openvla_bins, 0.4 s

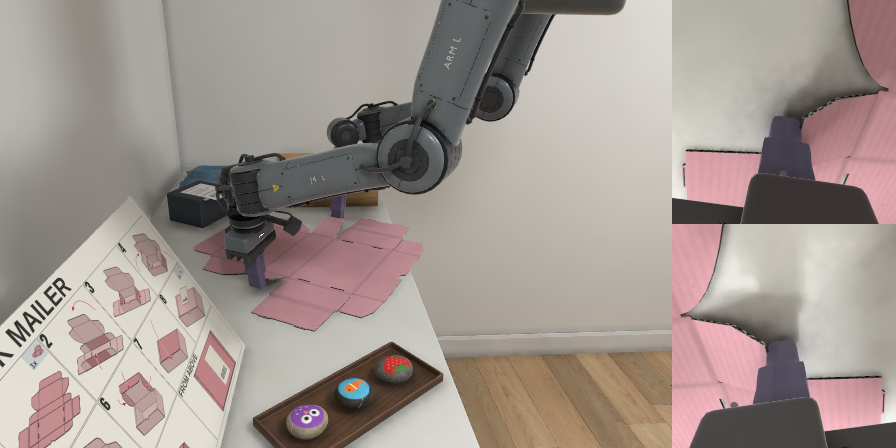R 4 -16 1335, -6 96 28, 44 -23 87, 0. L -153 109 1039, 5 87 49, 44 -47 77, 0. Base. Camera 535, 1 -92 -39

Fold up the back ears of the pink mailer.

113 114 88 78 118 151 0 143 89 145 179 138 106 1 128 128 128
